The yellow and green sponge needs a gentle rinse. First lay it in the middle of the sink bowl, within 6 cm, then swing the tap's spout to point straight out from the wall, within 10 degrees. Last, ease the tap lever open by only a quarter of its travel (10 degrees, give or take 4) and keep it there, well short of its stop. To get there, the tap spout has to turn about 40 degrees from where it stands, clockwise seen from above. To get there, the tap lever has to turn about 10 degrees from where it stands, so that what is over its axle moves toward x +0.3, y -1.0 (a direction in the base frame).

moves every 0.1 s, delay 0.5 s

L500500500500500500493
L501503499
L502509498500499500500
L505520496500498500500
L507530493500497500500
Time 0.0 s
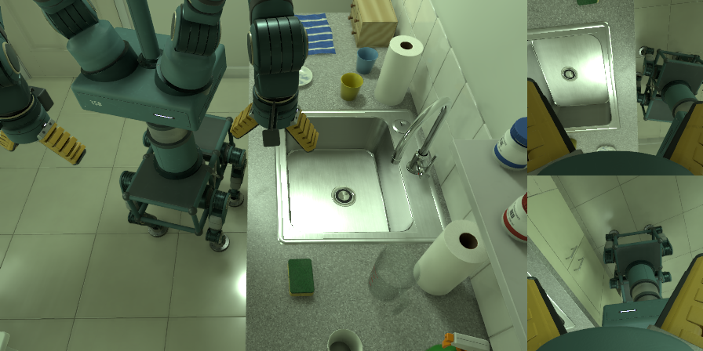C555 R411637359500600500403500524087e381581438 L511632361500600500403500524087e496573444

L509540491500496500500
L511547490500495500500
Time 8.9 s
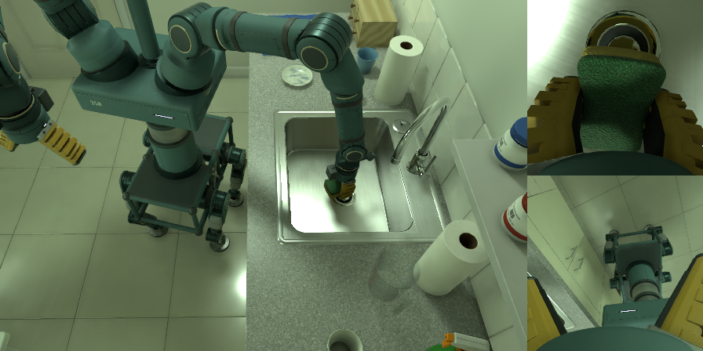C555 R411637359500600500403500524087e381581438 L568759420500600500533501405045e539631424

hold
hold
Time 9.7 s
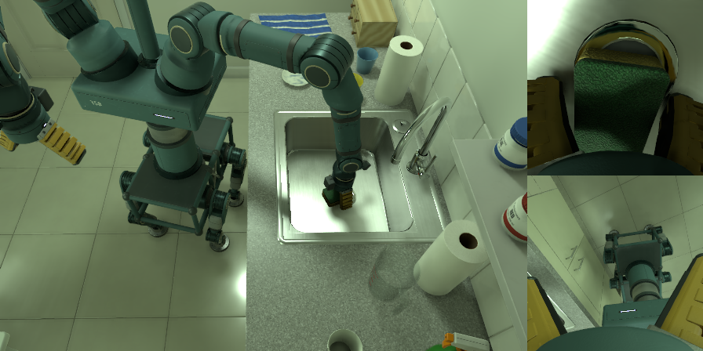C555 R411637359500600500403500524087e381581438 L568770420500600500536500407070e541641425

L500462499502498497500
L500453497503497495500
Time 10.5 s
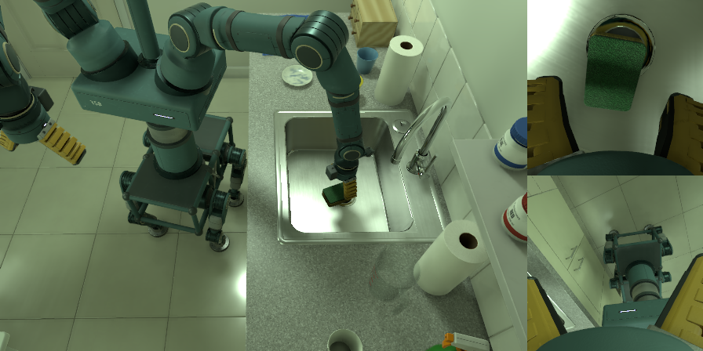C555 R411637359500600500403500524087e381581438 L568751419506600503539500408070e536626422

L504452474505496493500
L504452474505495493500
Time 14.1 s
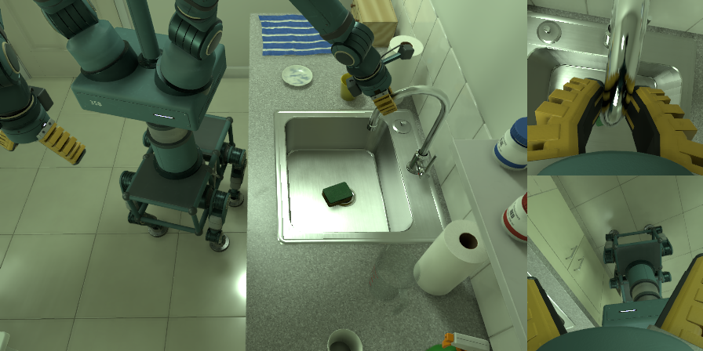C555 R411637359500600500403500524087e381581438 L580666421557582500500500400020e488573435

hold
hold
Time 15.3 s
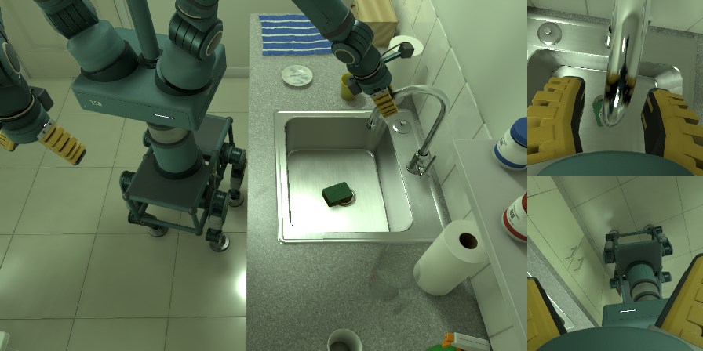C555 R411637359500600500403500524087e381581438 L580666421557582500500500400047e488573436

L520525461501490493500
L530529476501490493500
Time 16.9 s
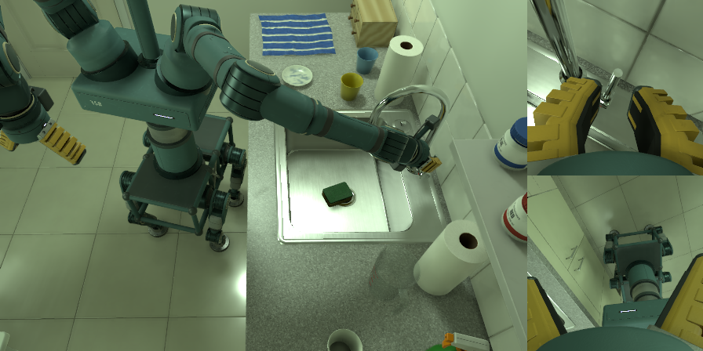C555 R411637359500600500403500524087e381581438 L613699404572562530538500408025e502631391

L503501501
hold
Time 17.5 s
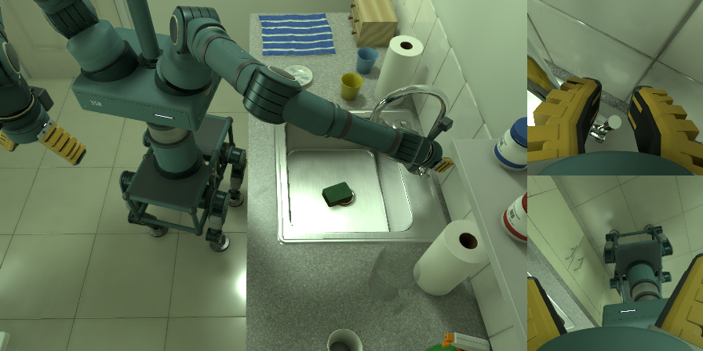C555 R411637359500600500403500524087e381581438 L623704408573562530538500408022e511637395

L497500498500500497500
L495499498500500495500
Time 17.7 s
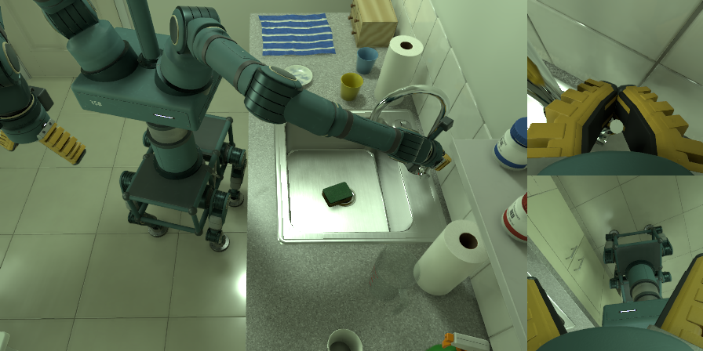C555 R411637359500600500403500524087e381581438 L623705408573562530538500408000e512637395

L492500498500500494500
L490500498500500494500
L488500498500500494500
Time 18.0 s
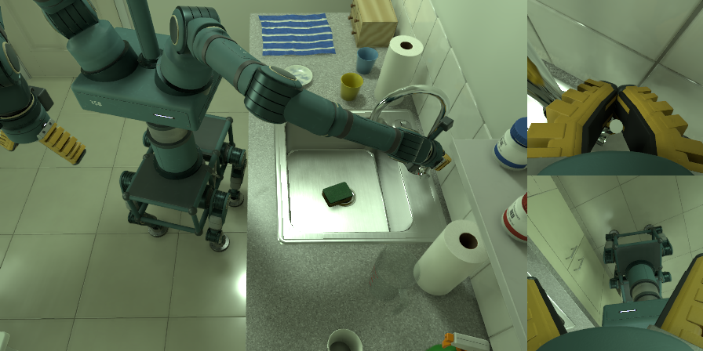C555 R411637359500600500403500524087e381581438 L623705408573562530538500408000e512637395

L486500498500500495500
L486501498500500497500
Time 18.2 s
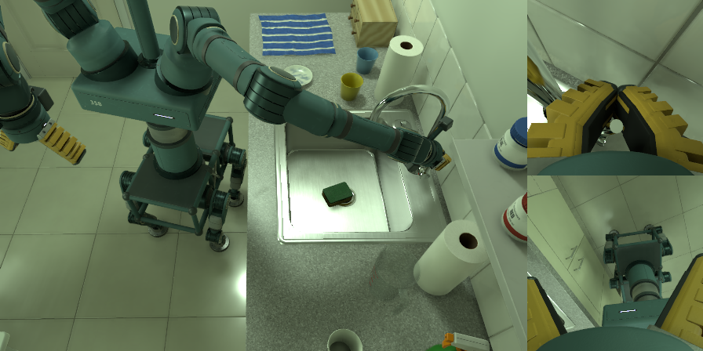C555 R411637359500600500403500524087e381581438 L623705408574560530538499408000e511638394

hold
hold
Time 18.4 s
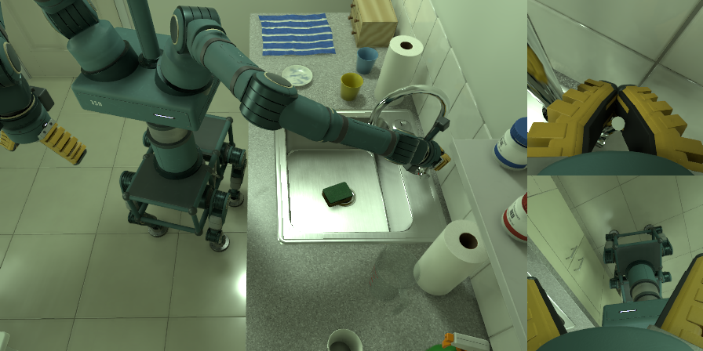C555 R411637359500600500403500524087e381581438 L623704408577557530538498408000e508640392

hold
L485501498
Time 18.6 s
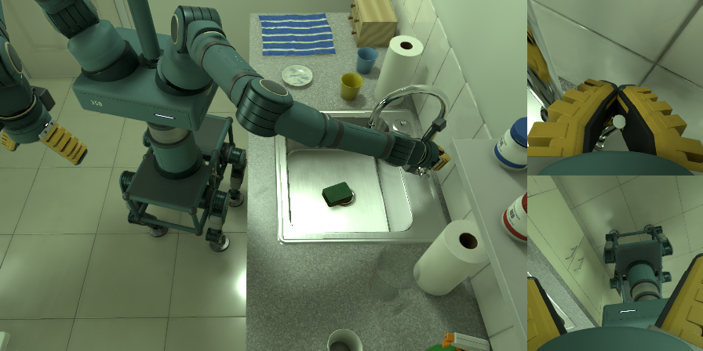C555 R411637359500600500403500524087e381581438 L622704408580553530538495408000e506643391

L483502498501501500500
L481502498501500499500
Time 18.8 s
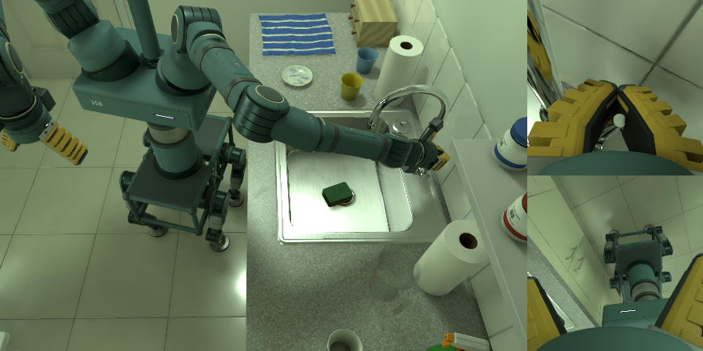C555 R411637359500600500403500524087e381581438 L622704408581550530538494408000e505645390

L481503498500500499500
hold
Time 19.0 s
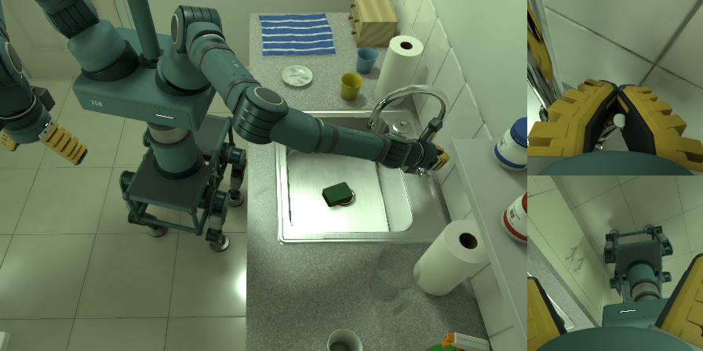C555 R411637359500600500403500524087e381581438 L622704408581550530538494408000e504646389

L486503498
hold
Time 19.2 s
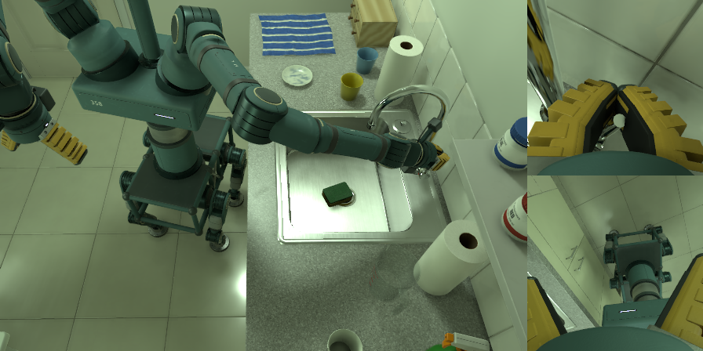C555 R411637359500600500403500524087e381581438 L622704408582549530538494408000e504646389

hold
hold
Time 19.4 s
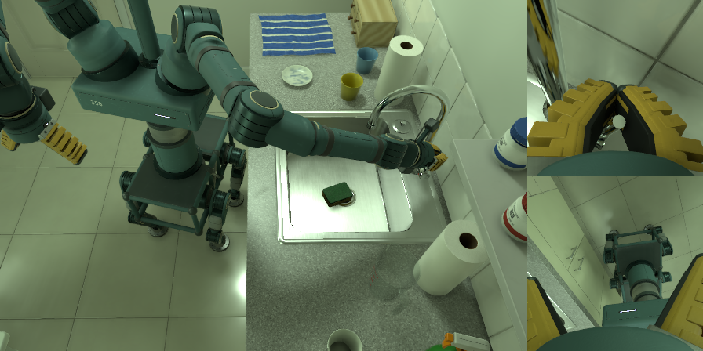C555 R411637359500600500403500524087e381581438 L620704408583548530538493408000e502647388

hold
hold
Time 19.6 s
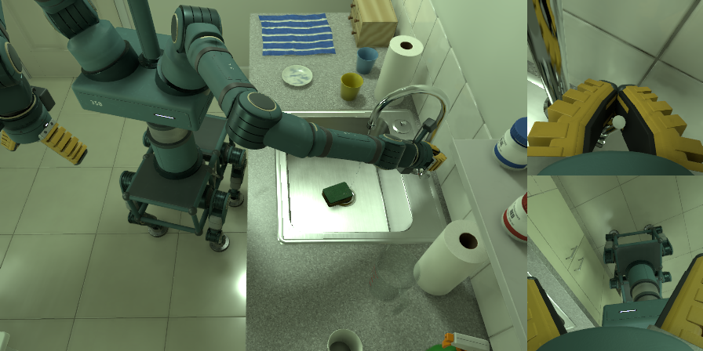C555 R411637359500600500403500524087e381581438 L620704408583547530538492408000e501648388

L487503498501500501522
hold
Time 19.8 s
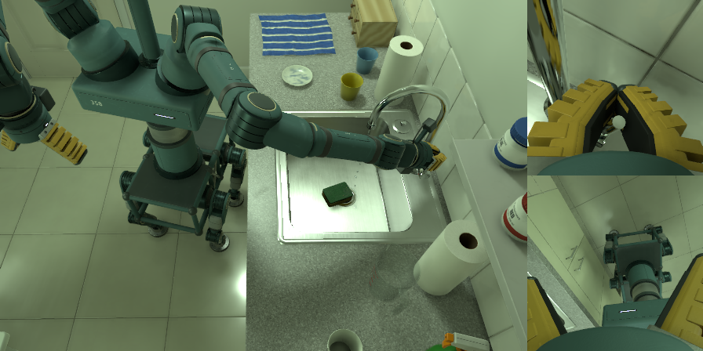C555 R411637359500600500403500524087e381581438 L620704408583547530538492408000e501648388

hold
L490500497500501501500
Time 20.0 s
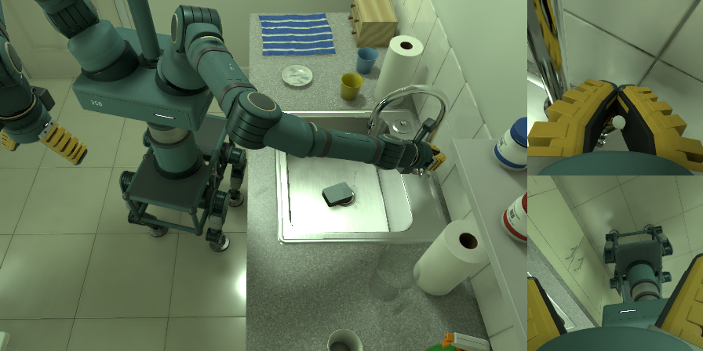C555 R411637359500600500403500524087e381581438 L620704408583547530538492408000e501648388

L499499500
hold
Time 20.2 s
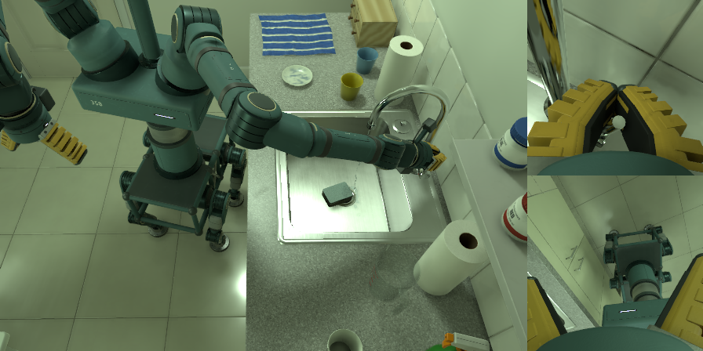C555 R411637359500600500403500524087e381581438 L620704408583547530538492408000e501648388

hold
L496497498
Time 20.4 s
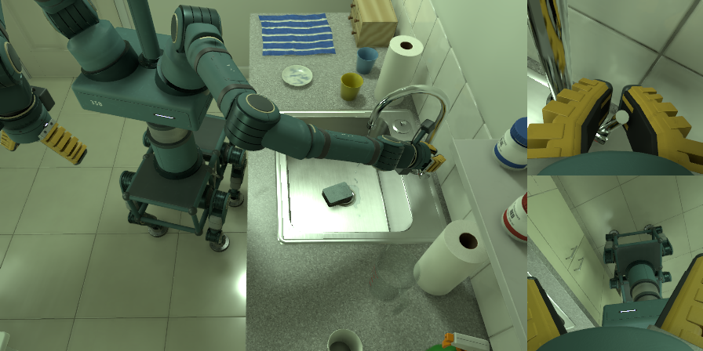C555 R411637359500600500403500524087e381581438 L617705408582547531538493408020e501649387

L492495497
L484489494
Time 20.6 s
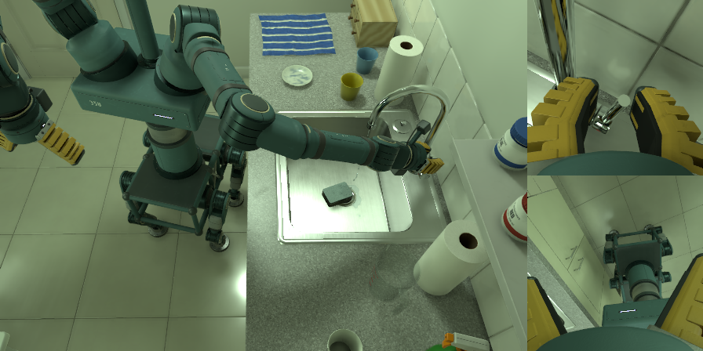C555 R410637359500600500403500524087e381581438 L616705407583548530538493408029e499648387

L477483490500500500540
L472477485
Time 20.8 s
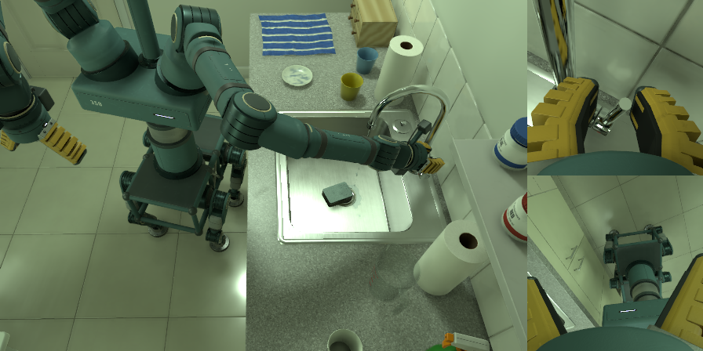C555 R411637359500600500403500524087e381581438 L616705408582548530538493408029e499647387

L470474483
L473476484
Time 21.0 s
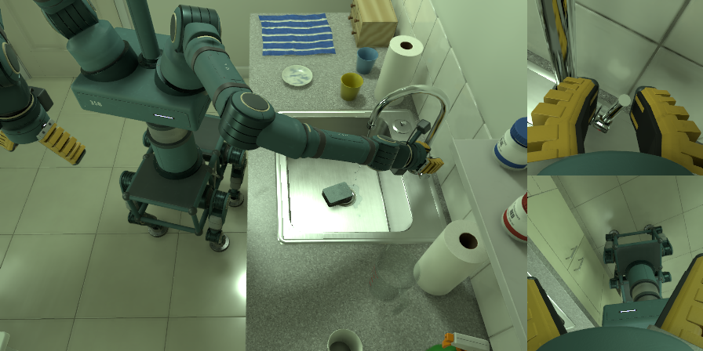C555 R411637359500600500403500524087e381581438 L615704407582548530538493408029e498647387

L478480485
L486485489
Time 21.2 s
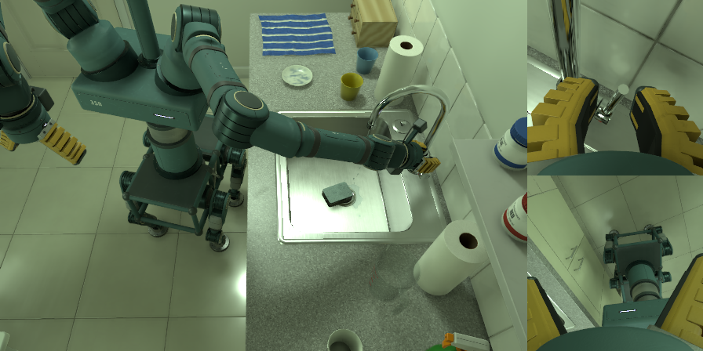C555 R411637359500600500403500524087e381581438 L611701406583548530537493407029e495645385

L492491494
L496496497
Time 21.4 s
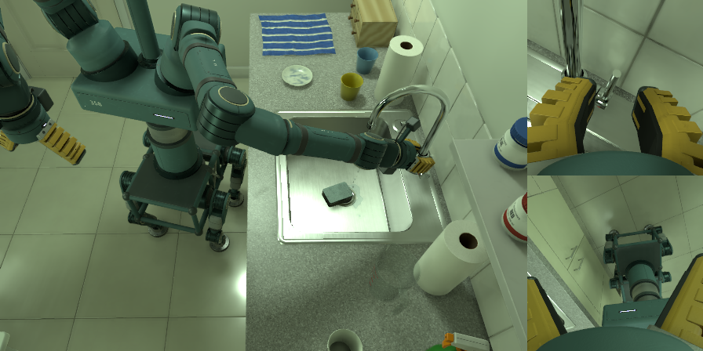C555 R411637359500600500403500524087e381581438 L605696402583548530537493407042e488641384

hold
hold
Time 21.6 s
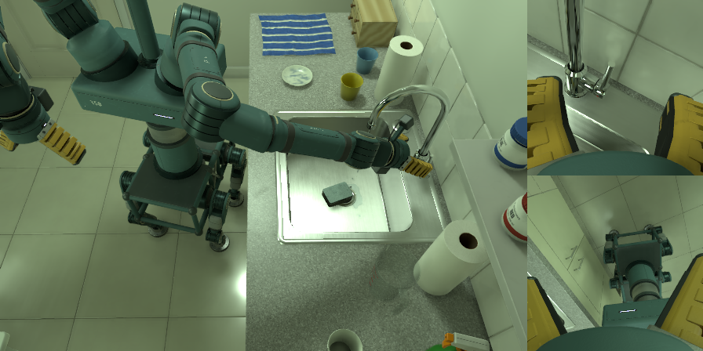C555 R411637359500600500403500524087e381581438 L599691399583548530537493407070e482637383

hold
hold
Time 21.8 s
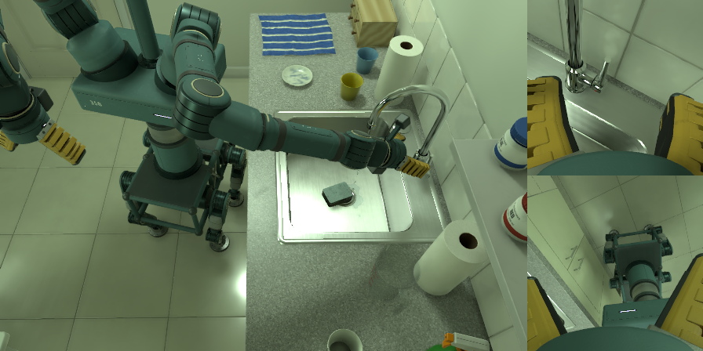C555 R410637359500600500403500524087e381581438 L596688397583548530537493408070e477635382

hold
hold
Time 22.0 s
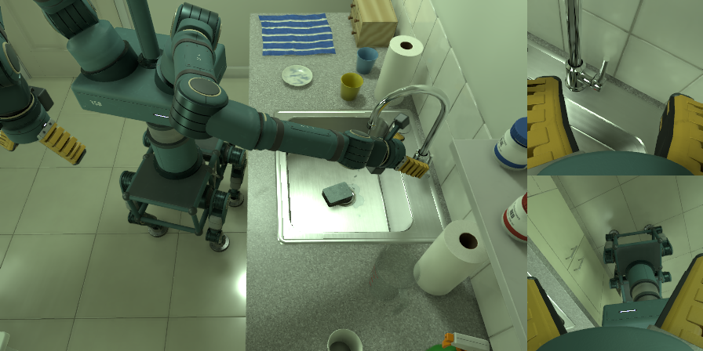C555 R411637359500600500403500524087e381581438 L595687396582548530537493408070e476634382

hold
hold
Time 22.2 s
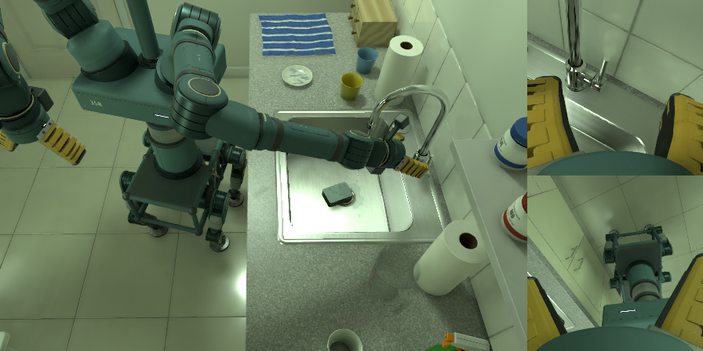C555 R411637359500600500403500524087e381581438 L595687396582548530537493408070e476634382

hold
hold
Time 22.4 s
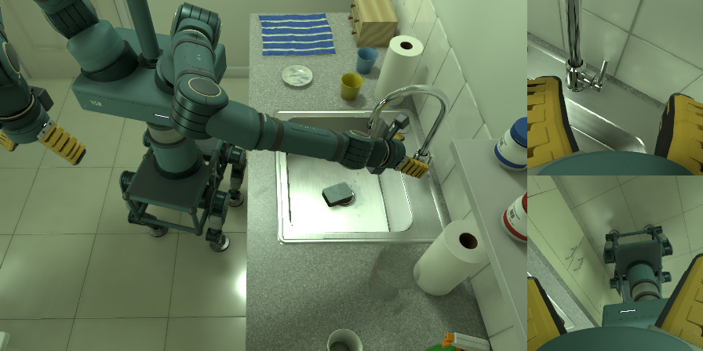C555 R411637359500600500403500524087e381581438 L595687396582548530538493408070e476634382

hold
hold
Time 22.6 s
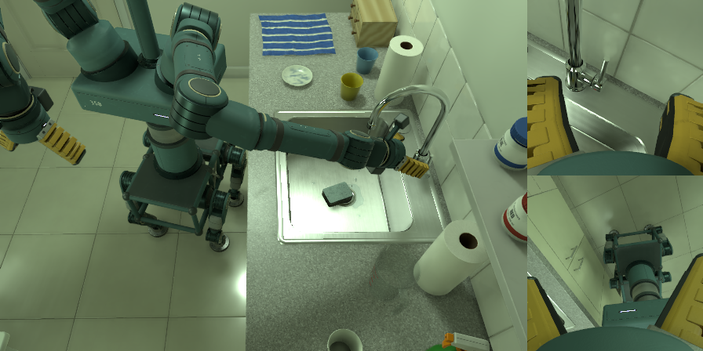C555 R411637359500600500403500524087e381581438 L595687396582548530538493408070e476634382

hold
hold
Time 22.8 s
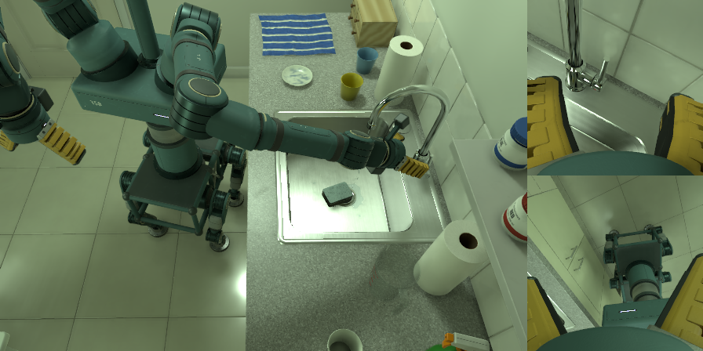C555 R411637359500600500403500524087e381581438 L595687396582548530538493408070e476634382

hold
hold
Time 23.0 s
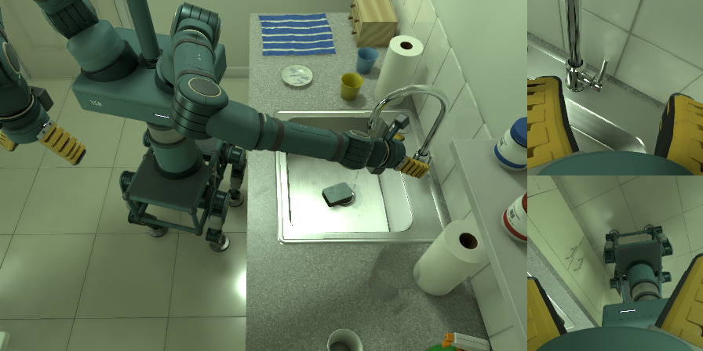C555 R411637359500600500403500524087e381581438 L595687396582548530538493408070e476634382

hold
hold
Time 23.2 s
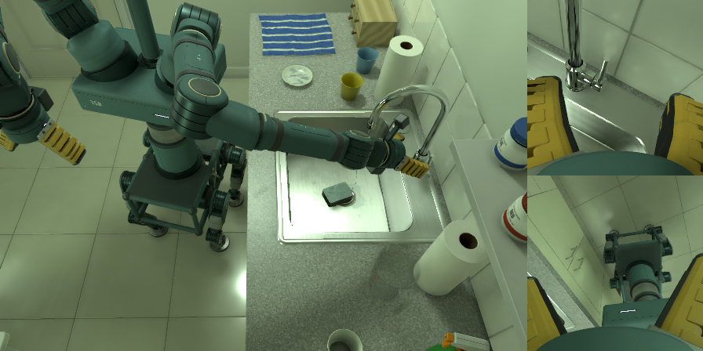C555 R411637359500600500403500524087e381581438 L595687396582548530538493408070e476634382

hold
hold
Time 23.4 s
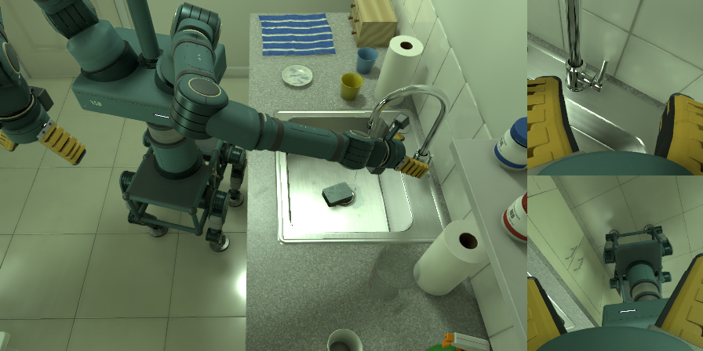C555 R411637359500600500403500524087e381581438 L595687396582548530538493408070e476634382

hold
hold
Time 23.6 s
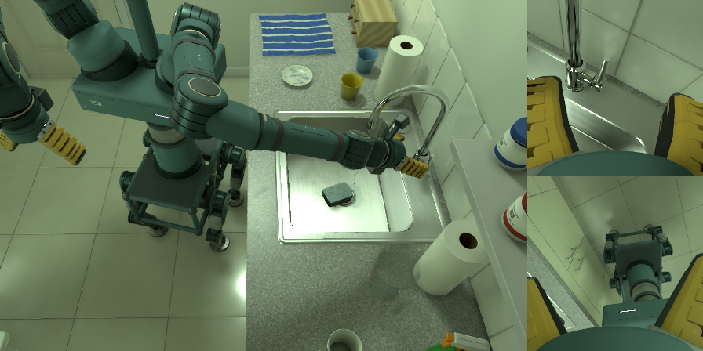C555 R411637359500600500403500524087e381581438 L595687396582548530538493408070e476634382

hold
hold
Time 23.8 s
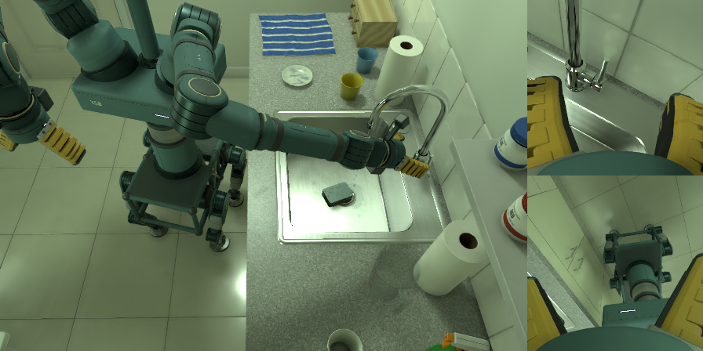C555 R411637359500600500403500524087e381581438 L595687396582548530538493408070e476634382

hold
hold
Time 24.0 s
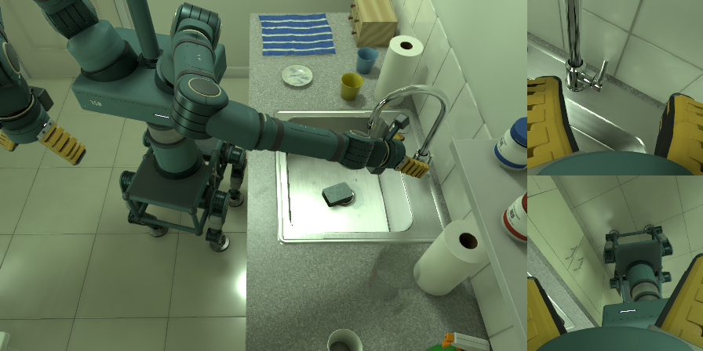C555 R411637359500600500403500524087e381581438 L595687396582548530538493408070e476634382

hold
hold
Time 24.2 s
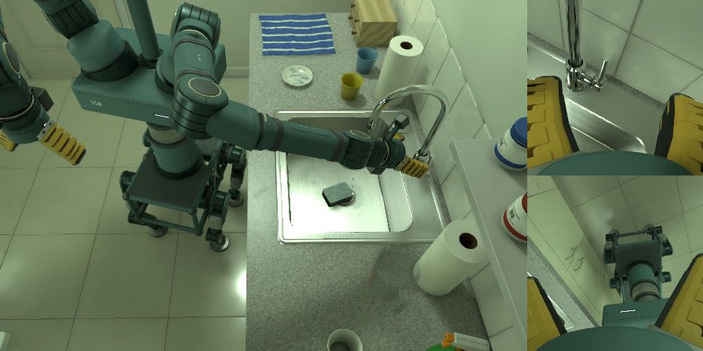C555 R411637359500600500403500524087e381581438 L595687396582548530538493408070e476634382

hold
hold
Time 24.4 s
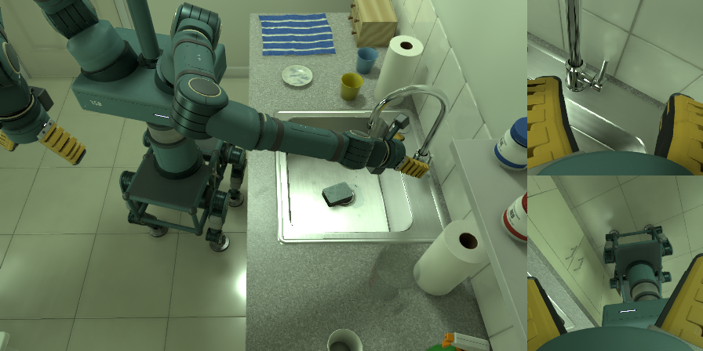C555 R411637359500600500403500524087e381581438 L595687396582548530538493408070e476634382

hold
hold
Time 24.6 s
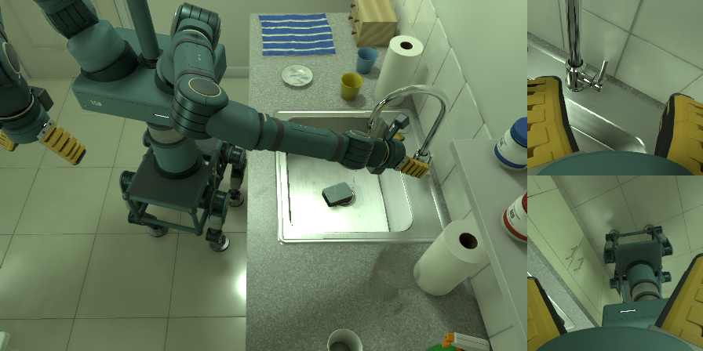C555 R411637359500600500403500524087e381581438 L595687396582548530538493408070e476634382

hold
hold
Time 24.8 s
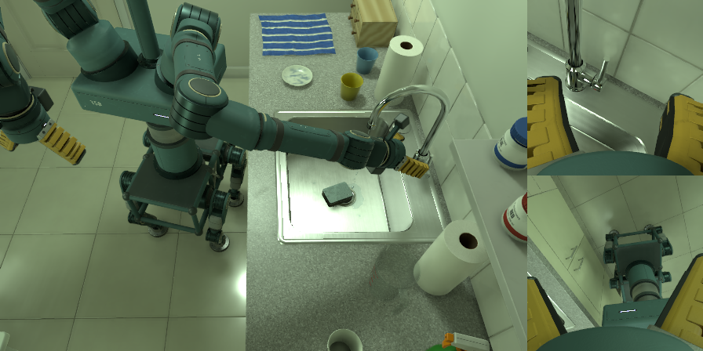C555 R411637359500600500403500524087e381581438 L595687396582548530538493408070e476634382

hold
hold
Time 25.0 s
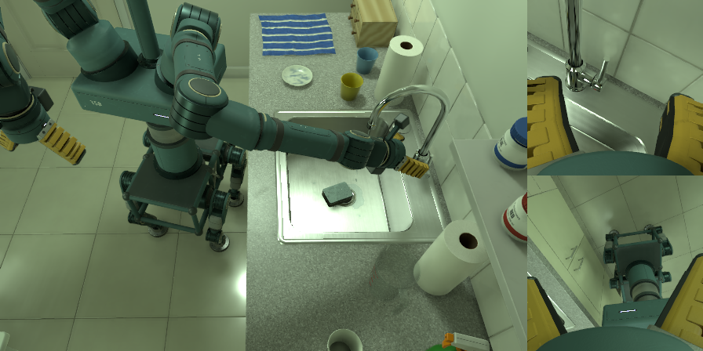C555 R411637359500600500403500524087e381581438 L595687396582548530538493408070e476634382

hold
hold
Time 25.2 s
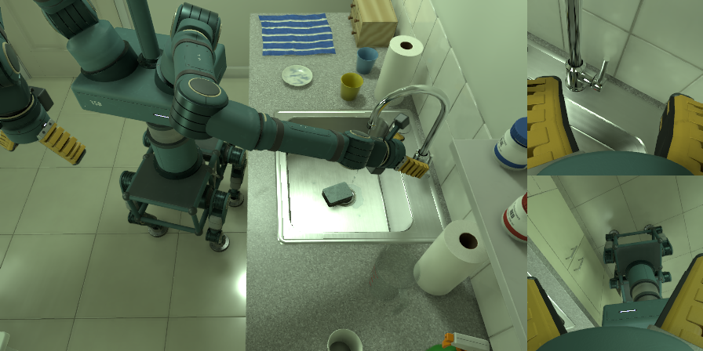C555 R411637359500600500403500524087e381581438 L595687396582548530538493408070e476634382

hold
hold
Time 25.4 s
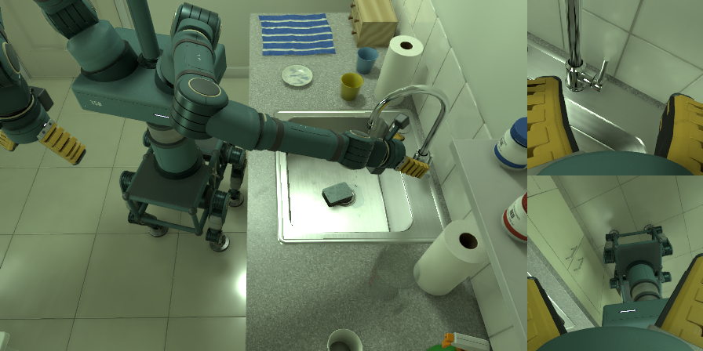C555 R411637359500600500403500524087e381581438 L595687396582548530538493408070e476634382

hold
hold
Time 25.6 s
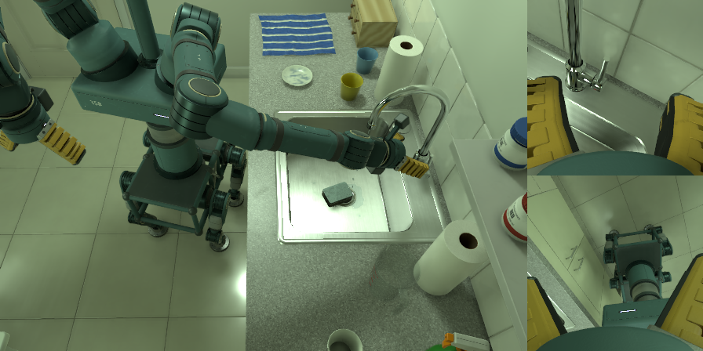C555 R411637359500600500403500524087e381581438 L595687396582548530538493408070e476634382

hold
hold
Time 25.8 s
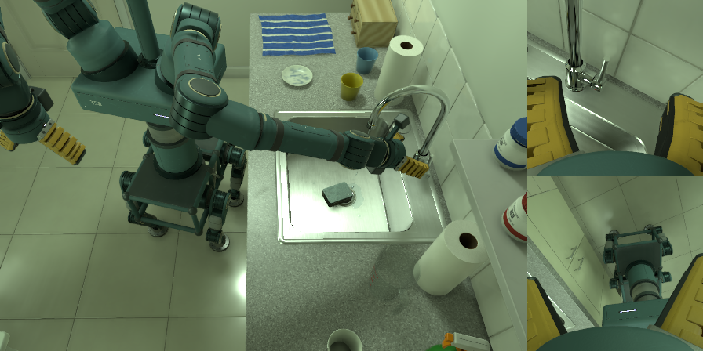C555 R411637359500600500403500524087e381581438 L595687396582548530538493408070e476634382

hold
hold
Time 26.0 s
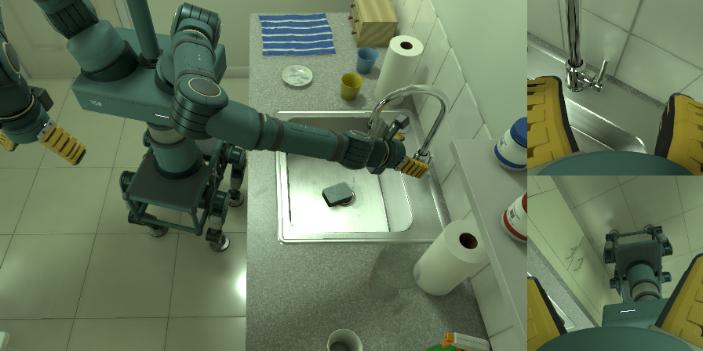C555 R411637359500600500403500524087e381581438 L595687396582548530538493408070e476634382

hold
hold
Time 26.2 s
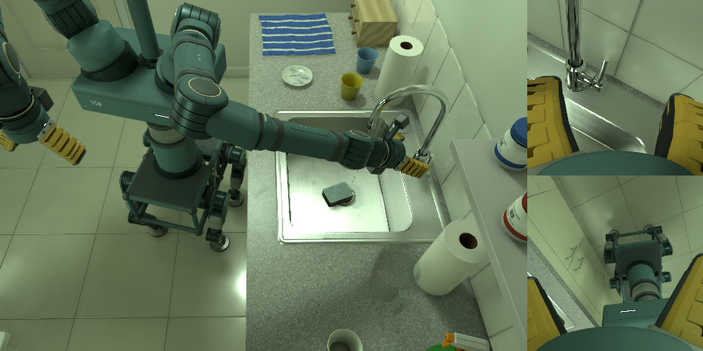C555 R411637359500600500403500524087e381581438 L595687396582548530538493408070e476634382

hold
hold
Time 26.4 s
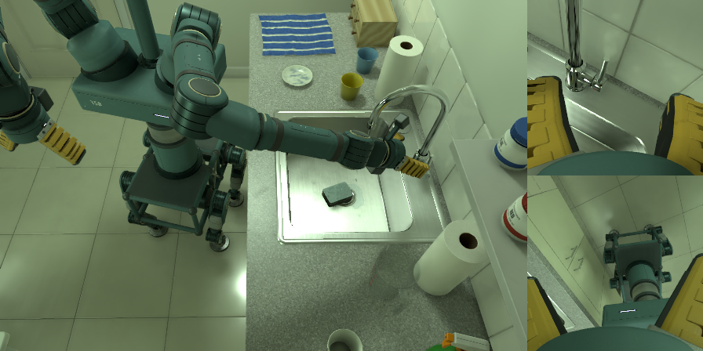C555 R411637359500600500403500524087e381581438 L595687396582548530538493408070e476634382

hold
hold
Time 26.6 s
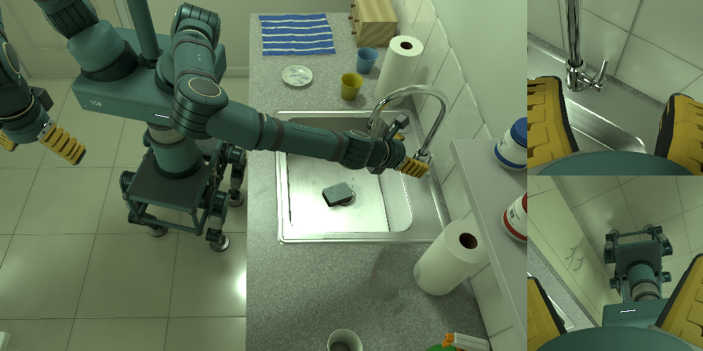C555 R411637359500600500403500524087e381581438 L595687396582548530538493408070e476634382

hold
hold
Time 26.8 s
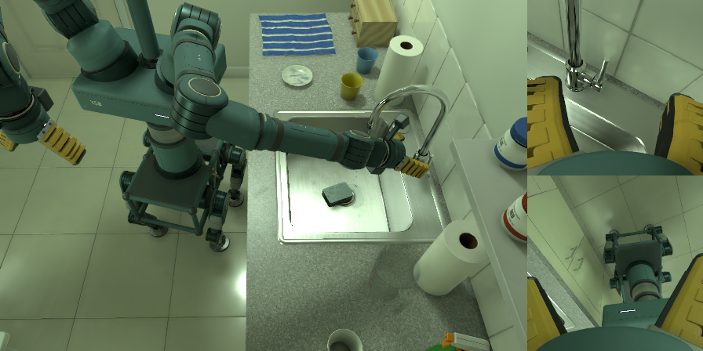C555 R411637359500600500403500524087e381581438 L595687396582548530538493408070e476634382

hold
hold
